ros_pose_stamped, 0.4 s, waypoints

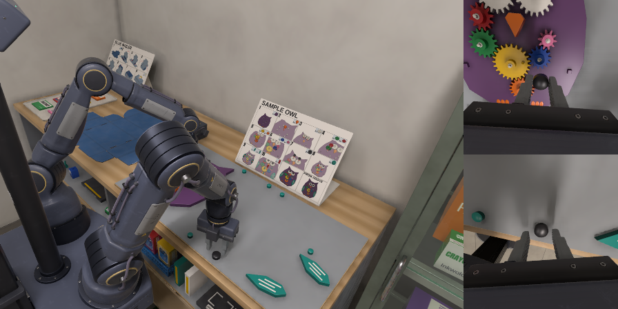R 333 -273 48, 0 0 -100, 35 -94 0, 38. L 481 20 87, 0 0 -100, 1 -100 0, 26. Base. Camera -141 -694 799, 65 53 -55, 67 -74 7
right_pose: {position: {x: 0.3332, y: -0.2728, z: 0.0476}, orientation: {x: -0.984, y: -0.176, z: 0.000, w: 0.000}}
right_gripper: {position: 0.0376}
left_pose: {position: {x: 0.4813, y: 0.0204, z: 0.0866}, orientation: {x: 1.000, y: 0.003, z: -0.001, w: 0.002}}
left_gripper: {position: 0.0260}
base: {forward: 0.0000, left: 0.0000, turn_left: 0.000}

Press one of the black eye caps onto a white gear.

right_pose: {position: {x: 0.3332, y: -0.2730, z: 0.0475}, orientation: {x: -0.984, y: -0.176, z: 0.000, w: 0.000}}
left_pose: {position: {x: 0.5654, y: 0.0735, z: 0.0866}, orientation: {x: 1.000, y: 0.003, z: 0.002, w: 0.002}}
left_gripper: {position: 0.0004}
base: {forward: 0.0000, left: -0.0001, turn_left: 0.000}
